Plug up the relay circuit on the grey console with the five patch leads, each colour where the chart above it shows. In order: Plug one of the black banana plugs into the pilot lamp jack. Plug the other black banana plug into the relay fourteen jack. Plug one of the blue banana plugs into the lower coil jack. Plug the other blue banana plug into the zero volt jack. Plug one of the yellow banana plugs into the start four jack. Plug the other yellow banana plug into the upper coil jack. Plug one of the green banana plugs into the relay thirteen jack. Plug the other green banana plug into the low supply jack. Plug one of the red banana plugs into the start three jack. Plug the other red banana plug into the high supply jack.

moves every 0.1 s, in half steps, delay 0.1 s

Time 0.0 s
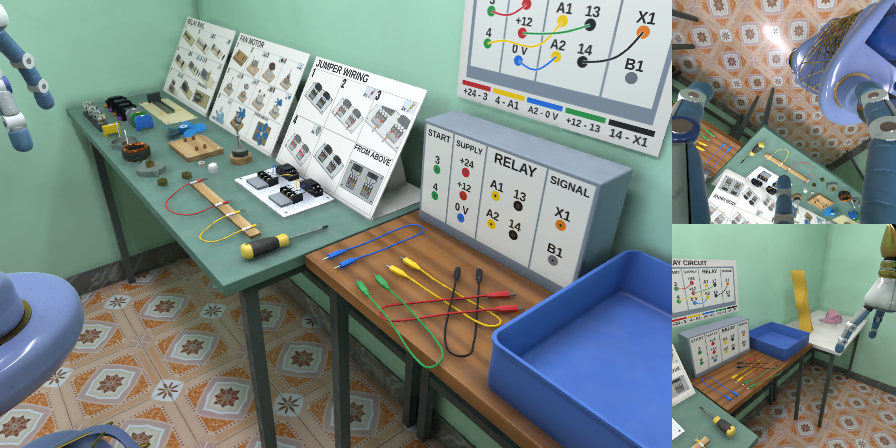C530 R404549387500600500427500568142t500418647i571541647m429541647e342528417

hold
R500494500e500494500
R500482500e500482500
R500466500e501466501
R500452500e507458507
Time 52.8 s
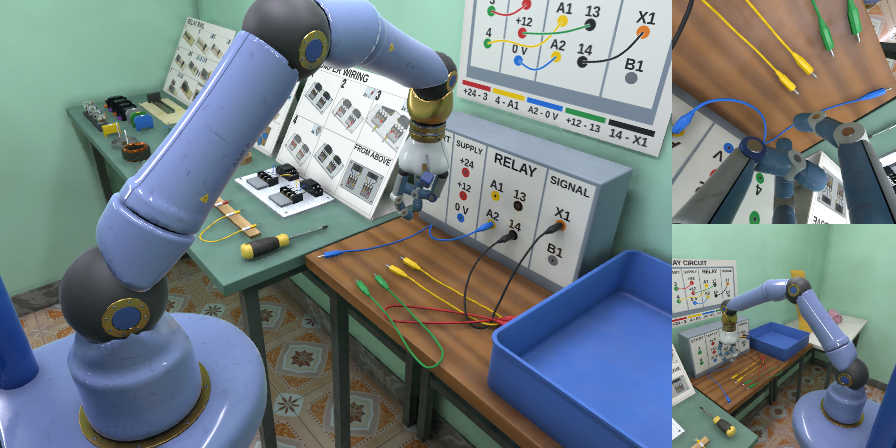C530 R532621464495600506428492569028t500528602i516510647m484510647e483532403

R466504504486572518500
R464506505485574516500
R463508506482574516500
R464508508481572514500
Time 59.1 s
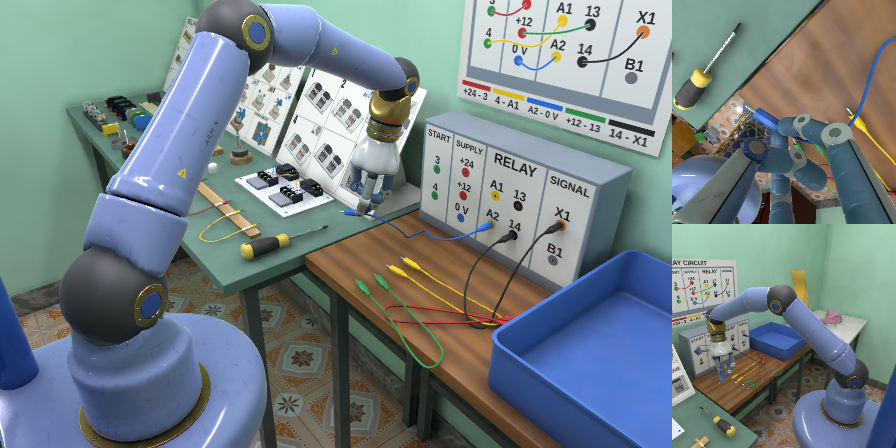C530 R510623471480598497570513430013t500528602i507498642m493499642e465535423

R528490499494572481500
R530492500495572483500
R531494499498572483500
R531496499502572485500
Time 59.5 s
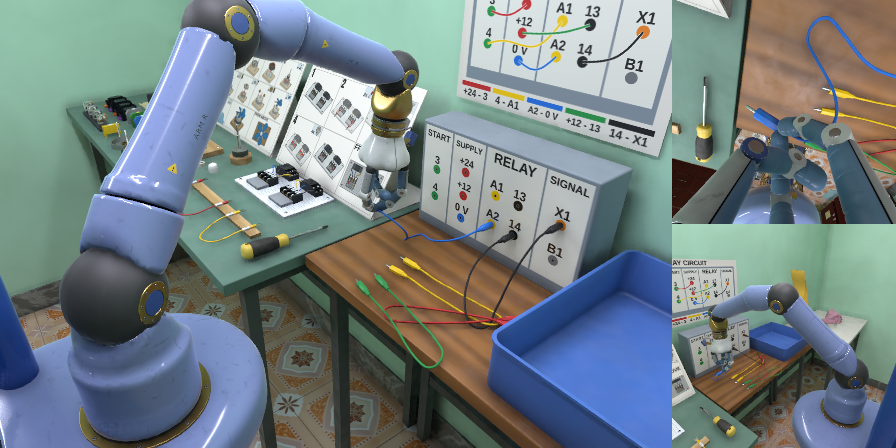C530 R517622471492600502525504403013t500528602i507498642m493499642e461533424

R531496499504572486500
R534498499504572486500
R536500498506572486500
R537502496511572488500
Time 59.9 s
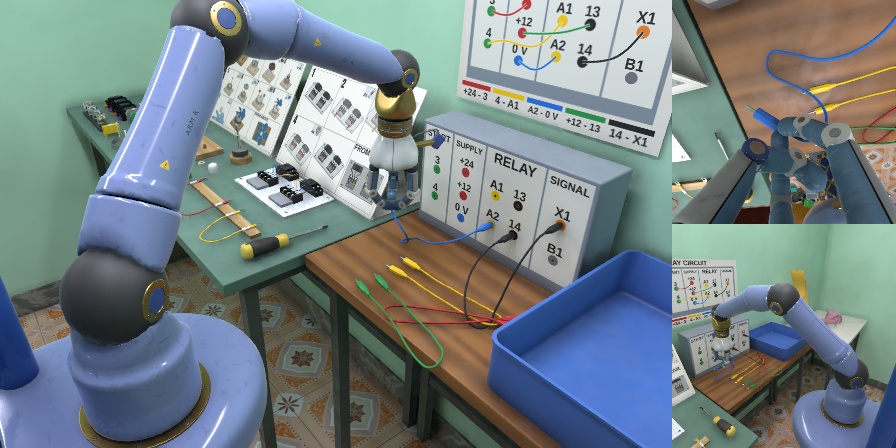C530 R524621471504600507473507404013t500528602i507498642m493499642e457533425

R537504496513570488500
R538508498513570488500
R541512498516568488500
R549520501519560488500
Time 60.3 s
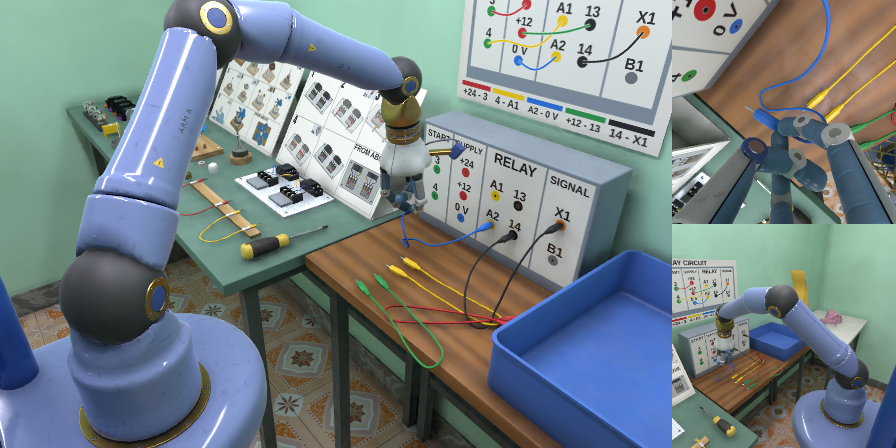C530 R533623471517598512430520431013t500528602i507498642m493499642e455534427

R554530503519550486500
R552538507514530485500
R542542511509510486500
R529536509505502490500
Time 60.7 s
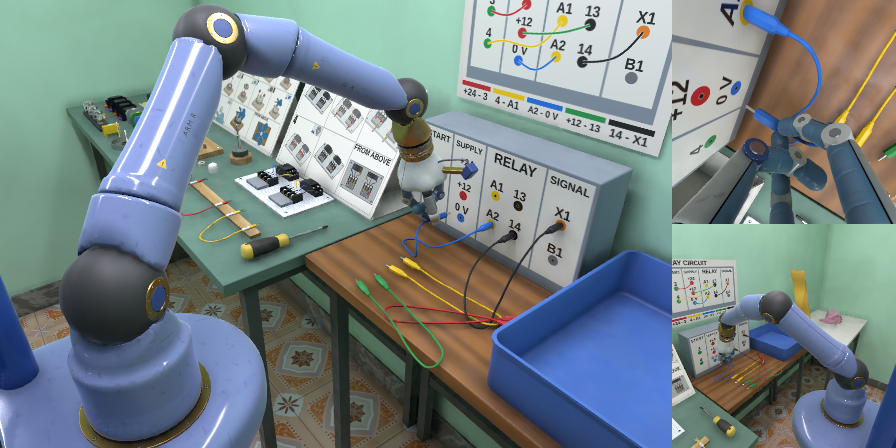C530 R544630472529594517418533453013t500528602i507498642m493499642e458540431

R514524506502500493500
R505512503502498496500
hold
hold
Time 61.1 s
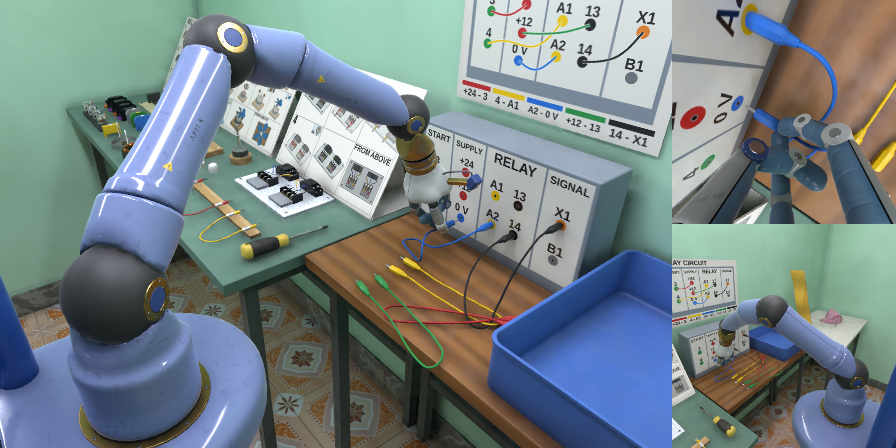C530 R546634473532593518419536453013t500528602i507498642m493499642e459541432

R499498501
hold
hold
R501498501499498501500
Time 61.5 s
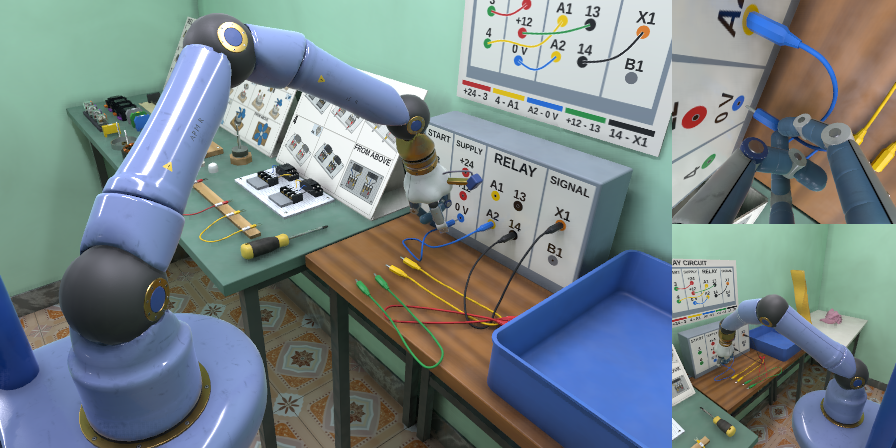C530 R546633473532593518420537453012t500528602i507498642m493499642e459541432

R504496502497496503500
R505496503498496504500
R504498502498496504500
R505498503
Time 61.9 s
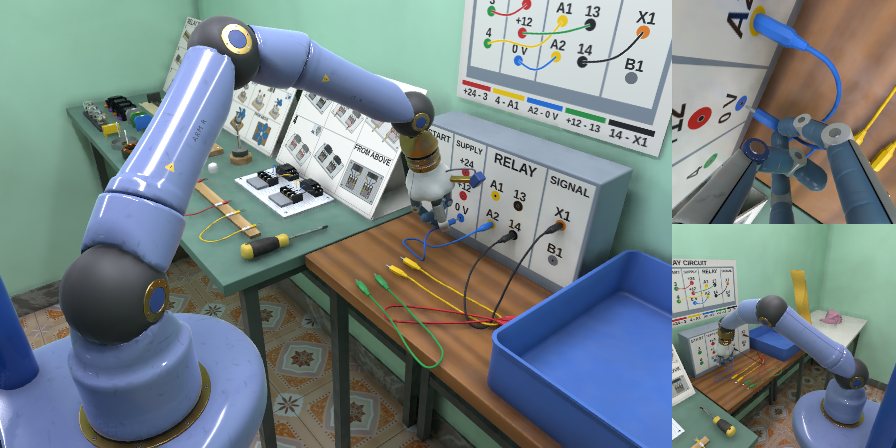C530 R547633474529594517420534450013t500528602i507498642m493499642e461542432

R507500505
R508500506
R508498506
R509496508
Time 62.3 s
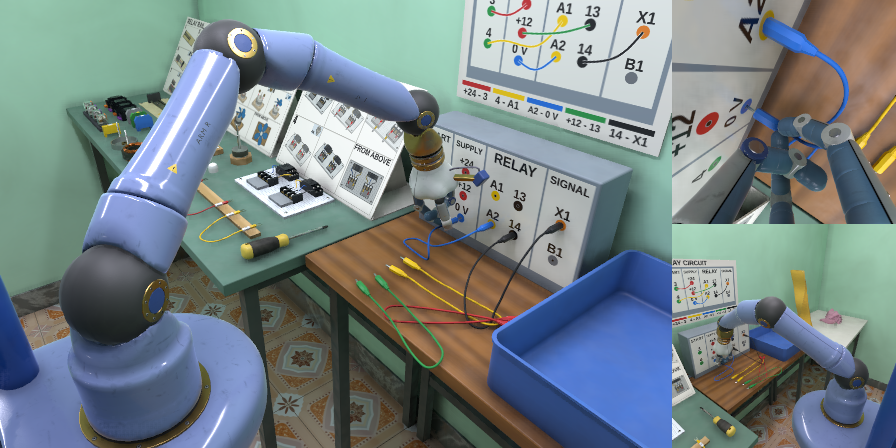C530 R548633475529594517420533450012t500528602i507499642m493499642e462544433

R509496508
R511496506
R512496508
hold
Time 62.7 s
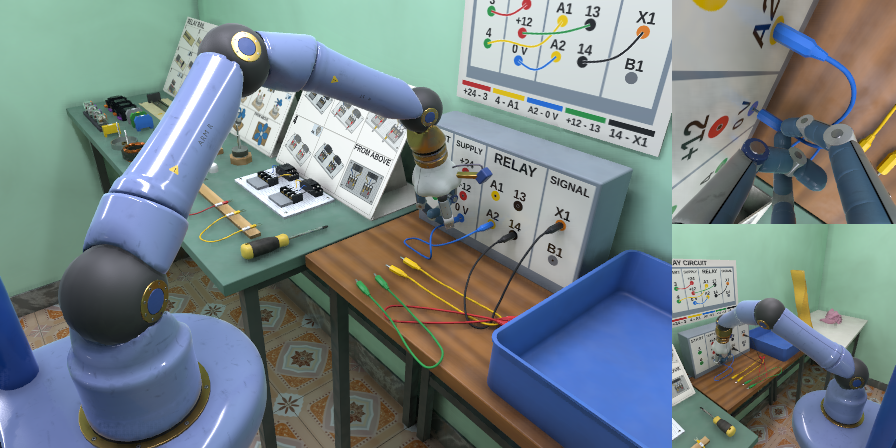C530 R550632476528594517420533450013t500528602i507502643m493503643e463545433

hold
hold
hold
R508498506
R514496509
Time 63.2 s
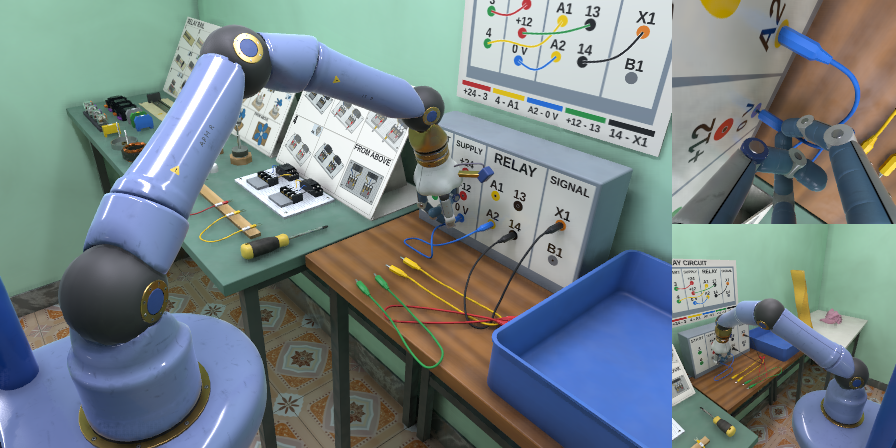C530 R551632476528594517420533450013t500528602i507503643m493504643e464546433

R519496512
R520498514
R520498514i484491489m515489489
R519498512t500500499i483489488m514486489
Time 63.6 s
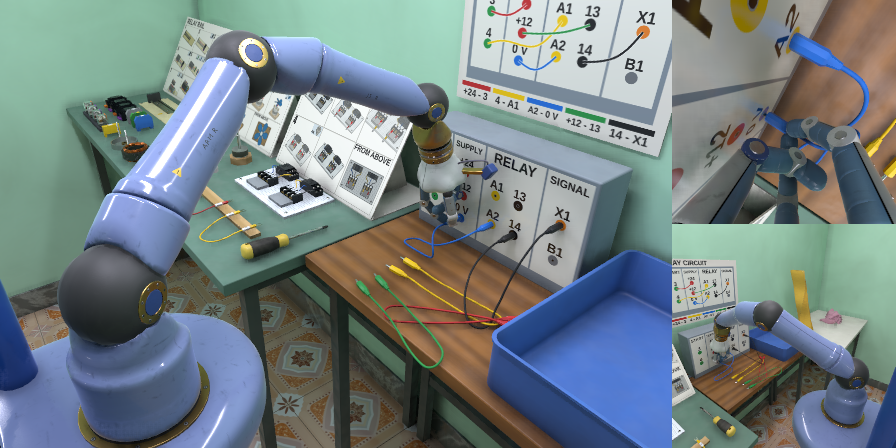C530 R552631478528595516420532450019t500528602i508508645m494511644e466548434

R516498512t500500498i483490488m515487489
hold
hold
R511500506
R510500505
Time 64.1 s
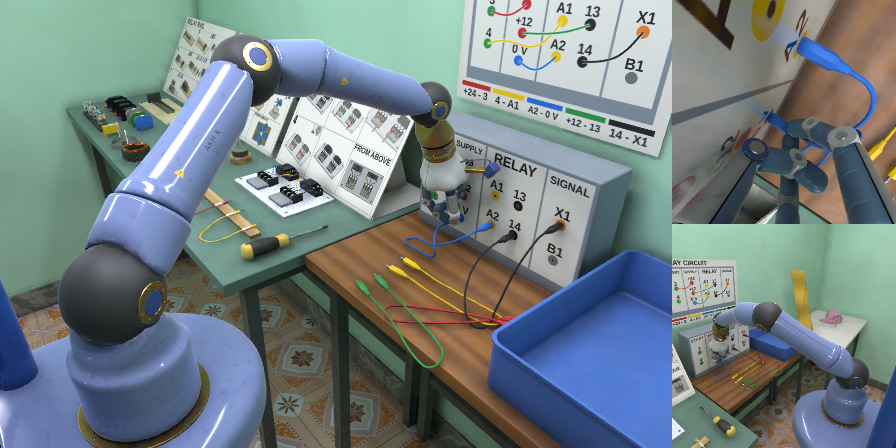C530 R553631478528595516420532450019t500528600i508508645m494512644e466548434

R503502500
R496504496
R492504494
R492504494
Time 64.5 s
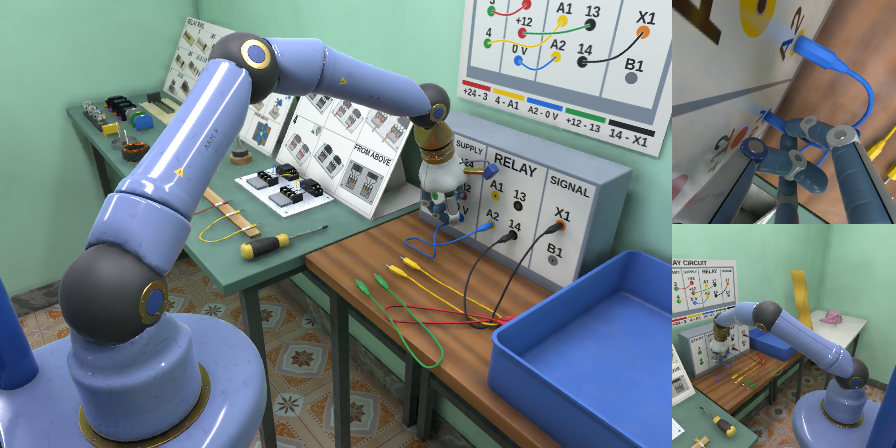C530 R552632478528594517420533450015t500528600i508504644m494507643e465547433

R496502496
hold
hold
Ri508505499m492505499
hold
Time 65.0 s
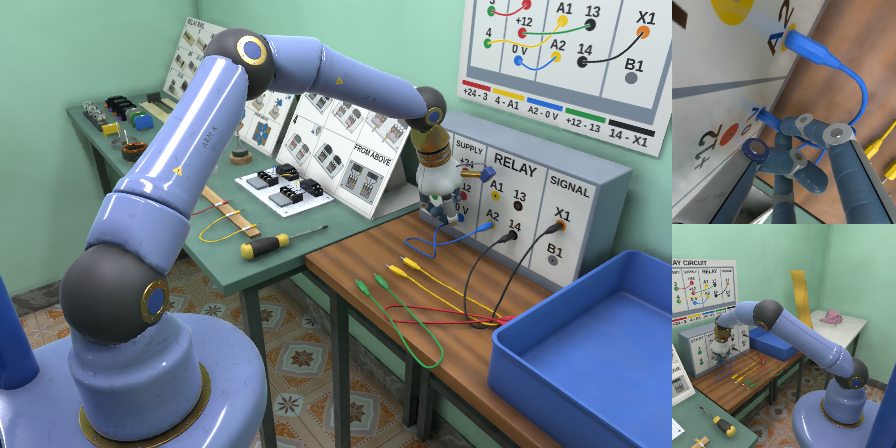C530 R552632477529594517420533450013t500528600i508500643m494503643e464546433

Rt500500501
Rt500500502i511507502m489507502
Ri505505504m494504504
Ri502504504m497502504
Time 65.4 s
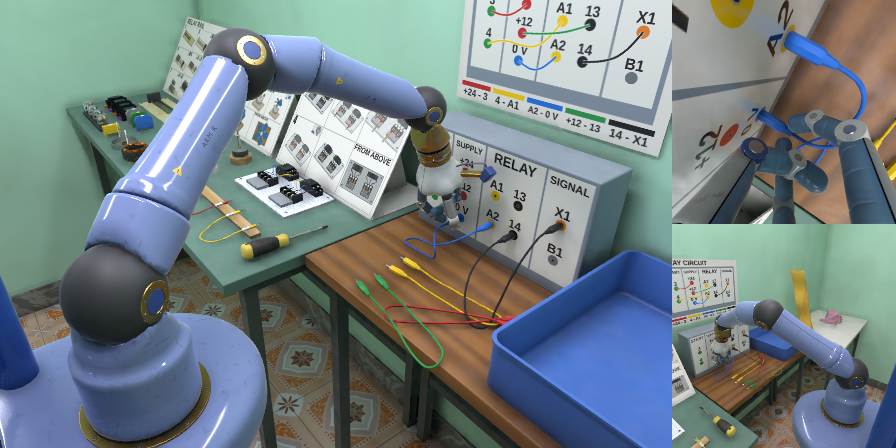C530 R552632477529594517420534450028t500528602i518507643m484509642e464546433

Ri498502503m501499503
Rt500500499m502499502
Rt500500498
hold
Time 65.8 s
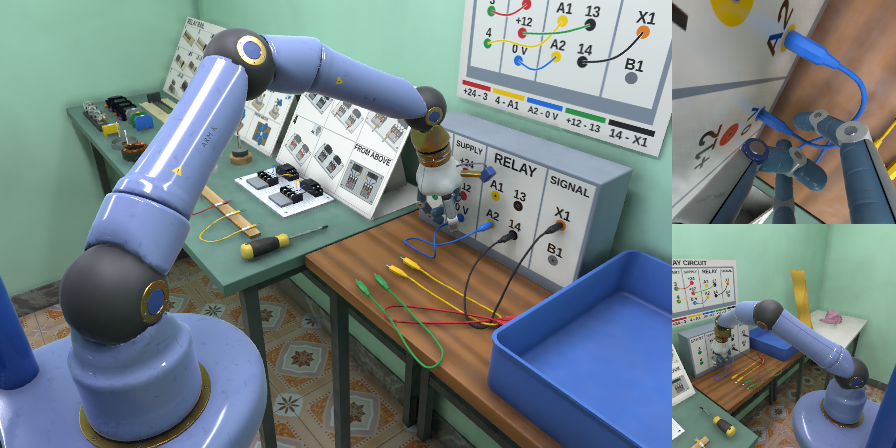C530 R552632477529594517420534450029t500528601i517510646m483510647e464546433

hold
R496486496501500501500
R491472490502498506500t500500501e495484491
R483458478502486511500t500500502
R479454468501474513500
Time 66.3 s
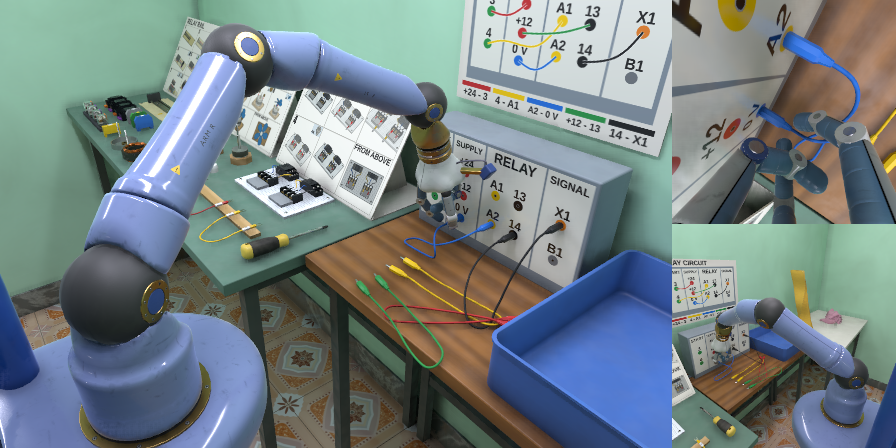C530 R550628475526595519420532449029t500528601i517510646m483510647e464542431

R480462462501456513500
R481480466500442508500
R485492471500434506500
R485496474501430504500
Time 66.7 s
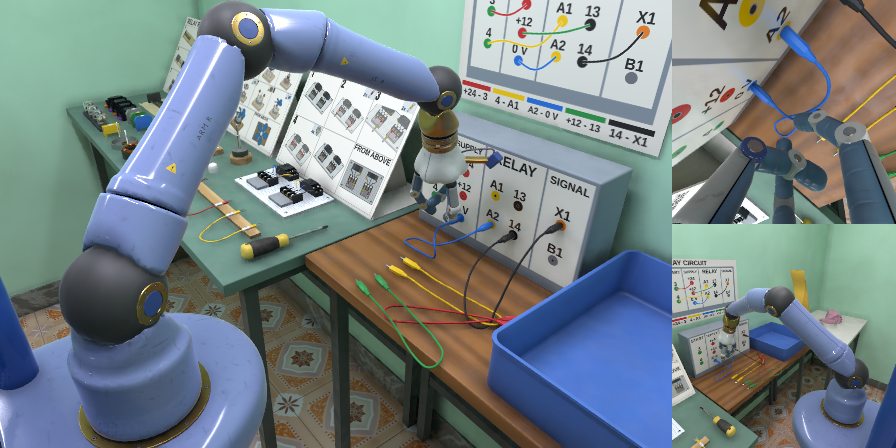C530 R545622469512596525440527425029t500529602i517510646m483510647e468535422

R487500474505430503500
R489504475508432503500
R487508477511432501500
R486512475513432499500
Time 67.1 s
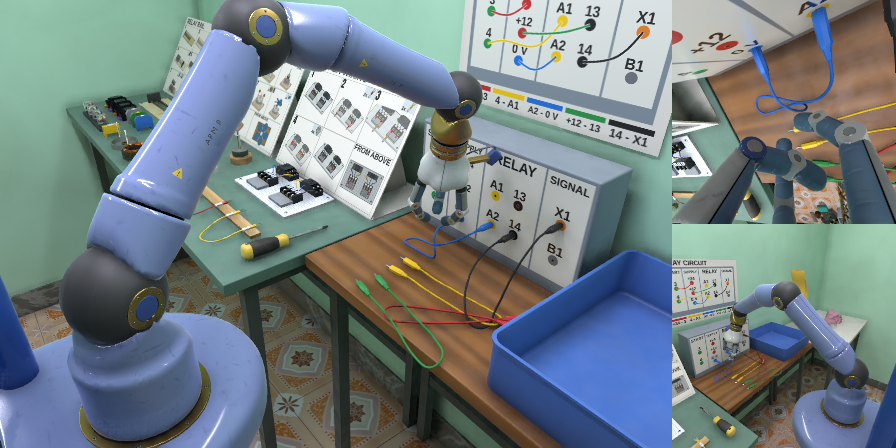C530 R542623463496595530484530406029t500528602i517510646m483510647e475533414

R487514474514434498500
R490520474517436498500
R490528474520438498500
R490536477521442500500
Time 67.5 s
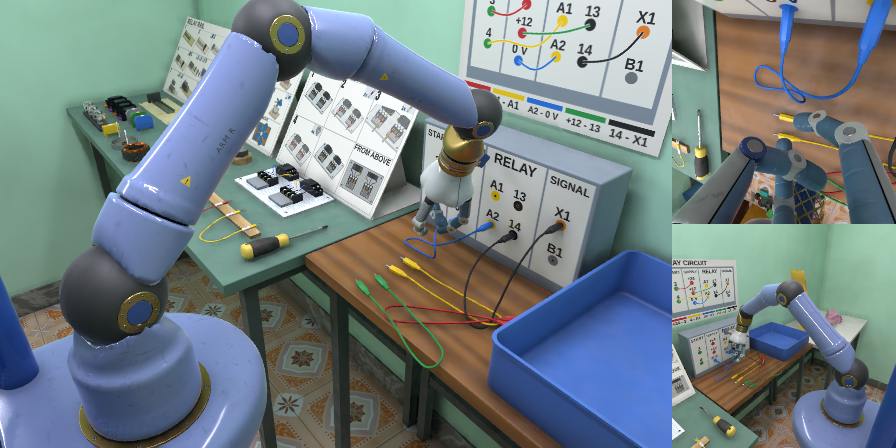C530 R539626458482592536530539413029t500529602i517510646m483510647e482535409

R491544478521454503500
R495548483517470504500
R496540490510484505500
R499530496504494504500
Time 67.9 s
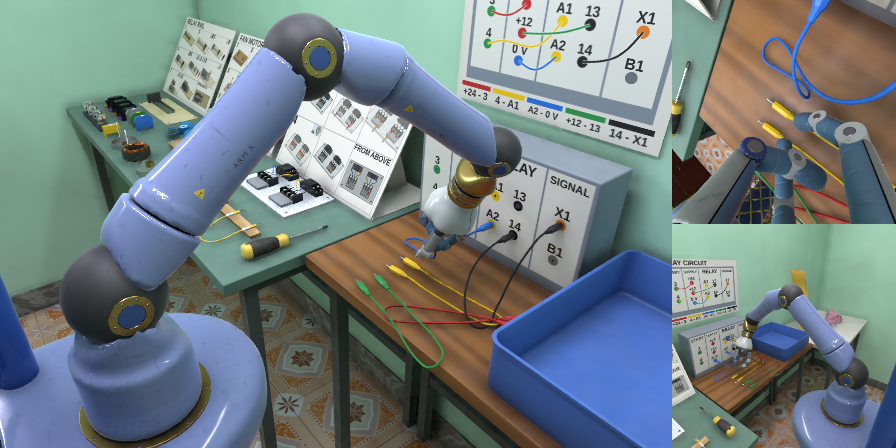C530 R537636454470587540553550432029t500528602i517510646m483510647e490540406

R500516500
R500504500
hold
hold
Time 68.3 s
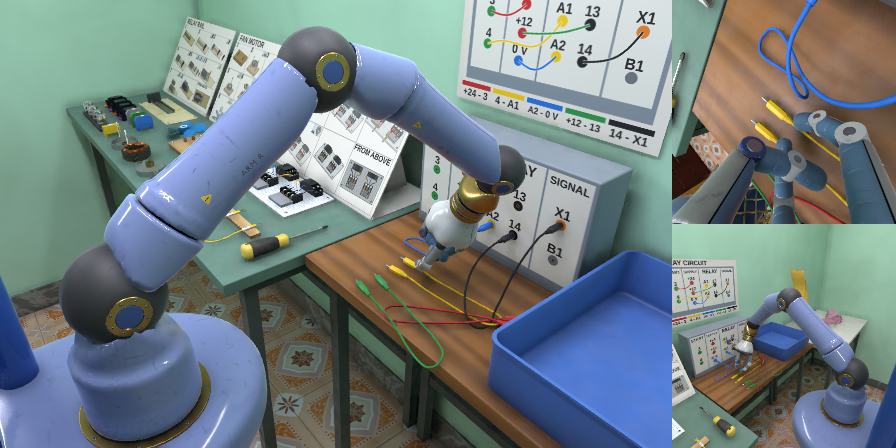C530 R536639454468586541553552433029t500528602i517510646m483510647e492542406

R493508507500502500500
R487518512500504500500
R486522515
R491522511
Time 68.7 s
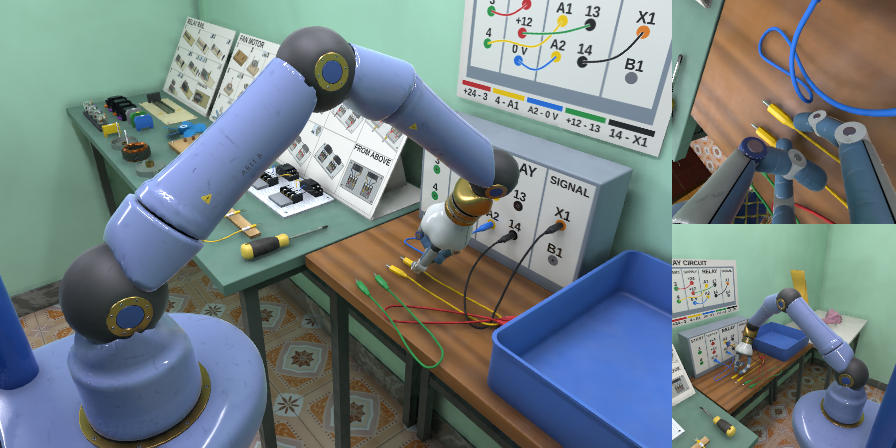C530 R535642456469586541552552432029t500528602i517510646m483510647e491542407

R493520507
R497516503
R499508501
R499506501i500501501
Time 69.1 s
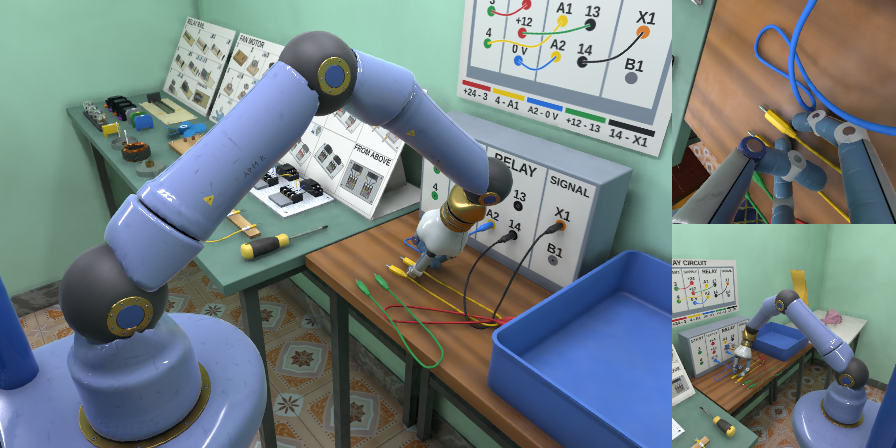C530 R534644457469586541552552432027t500528602i517508646m484508646e492543408

Ri499503503m500504502
Ri499505503m500506502
Ri490498500m510499500
Ri482493490m518493490
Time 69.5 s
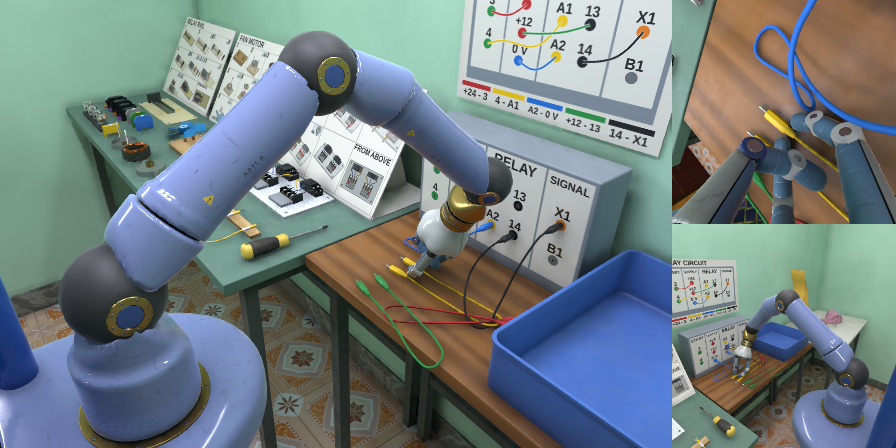C530 R534644457469586541552552432025t500528602i514507647m485508647e492543408

hold
Ri490497493m509497494
Ri491500496m507501497
Ri492501497
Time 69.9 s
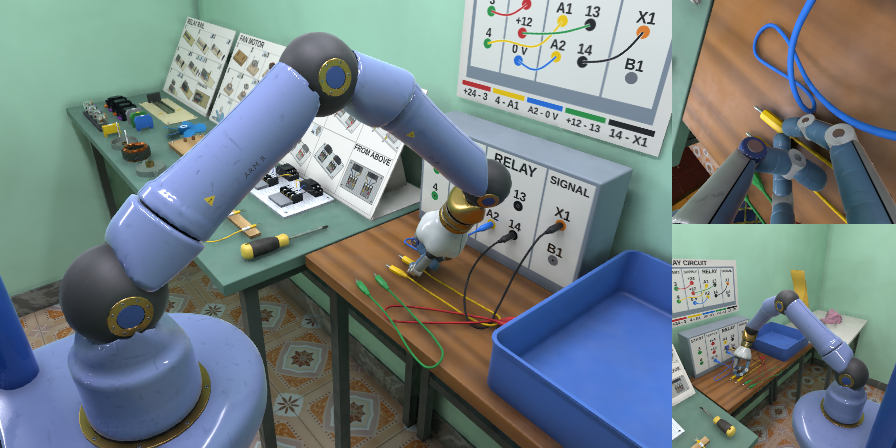C530 R534645457469586541552552432014t500528602i507503643m492503643e492544408

Ri492500496m508500497
hold
hold
hold
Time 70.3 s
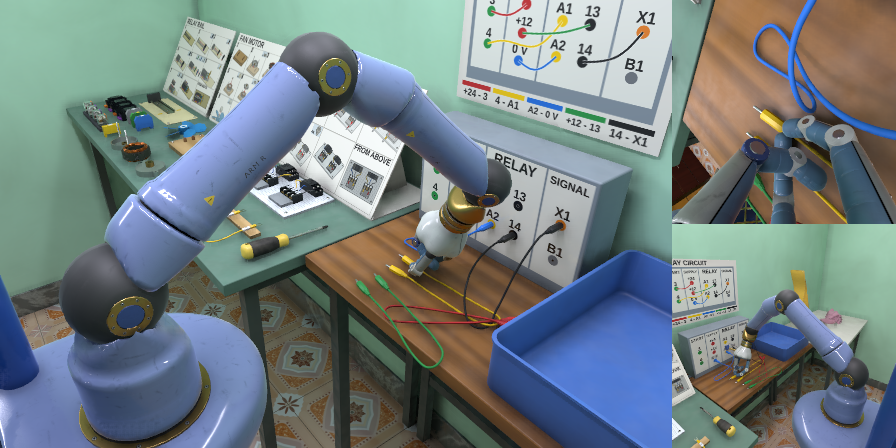C530 R534645457469586541552552432014t500528602i507503643m492504643e492544408

hold
Rt500500498i485492489m515492490
Rt500500499i484492489
Ri484493489m515494490
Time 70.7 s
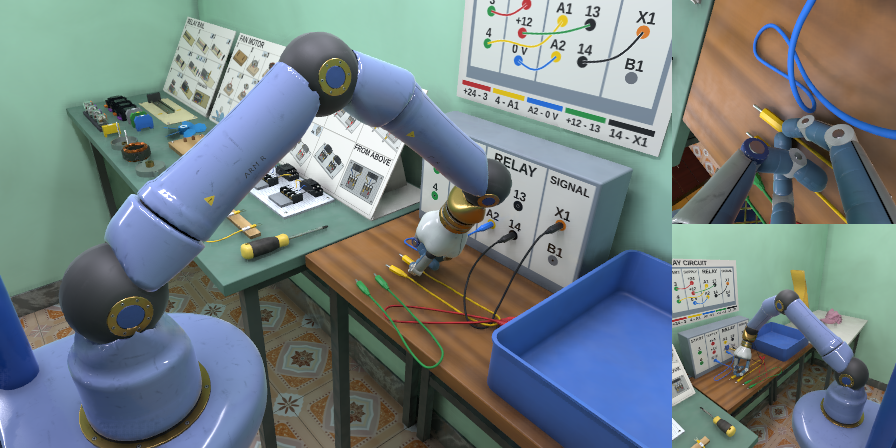C530 R534645457469586541552552432013t500529601i507499642m492500642e492544408

Rt500500501i484498490m515498491
Ri485499491m515500492
Rt500500501
hold
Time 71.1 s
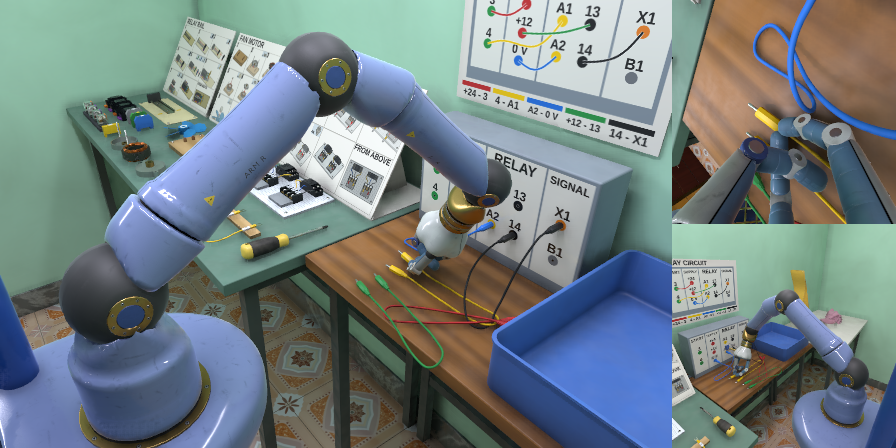C530 R534645457469586541552552432013t500528602i507498642m492499642e492544408

hold
hold
R500486500499500499500
R500470503497502497500
R497446508496508496500
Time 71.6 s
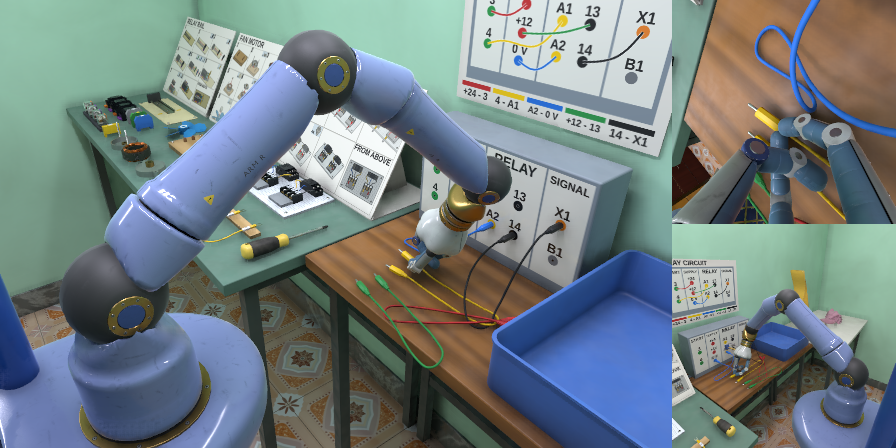C530 R534642458470586541552550431013t500529602i507499642m492499642e490542408

R494428514492518494500
R492424521486534496500
R491430529480552499500
R491444535480564502500e432468523
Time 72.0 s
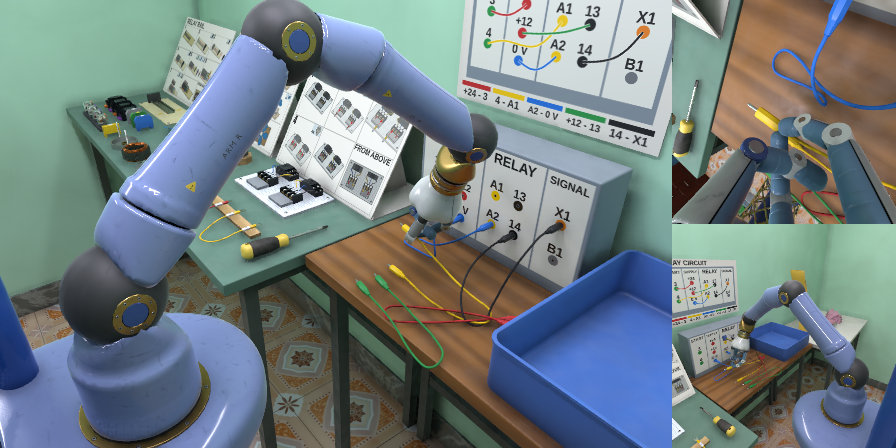C530 R533627462482591538534542416013t500529602i507499642m492499642e479532409

R491456535481570503500
R492468536486572502500
R494474535487574501500
R494480535490574501500
